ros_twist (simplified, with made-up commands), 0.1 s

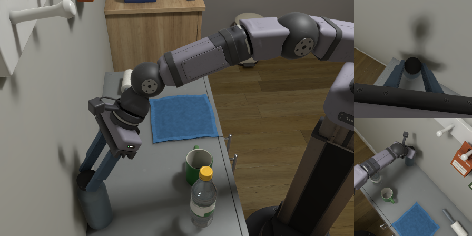R 634 -464 186, 53 -27 -80, -47 -88 -1, 48. Camera 885 -46 801, -59 -41 -69, -57 82 0

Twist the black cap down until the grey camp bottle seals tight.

twist: {linear: {x: -0.079, y: 0.088, z: 0.112}, angular: {x: 0.03, y: -0.07, z: -0.67}}
gripper: {position: 0.034}
